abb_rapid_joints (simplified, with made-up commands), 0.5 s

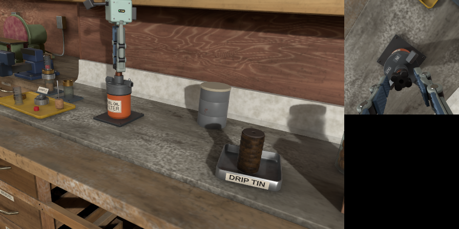R joints -16 52 36 61 -29 75 -119, 559 348 181, 0 0 -100, 23 97 0, 48. Torso joints 410. Base. Camera 197 -452 342, 55 76 -35, 82 -57 6
MoveAbsJ [-15.9,52.2,36.2,60.6,-29.0,75.1,-118.8], v10, fine, tool0;
g_MoveTo 47.8;
Set_torso [410.5];
Set_base [0.0,0.0,0.0];

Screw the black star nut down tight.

MoveAbsJ [-15.2,52.7,38.0,60.6,-30.5,75.5,-128.9], v20, fine, tool0;
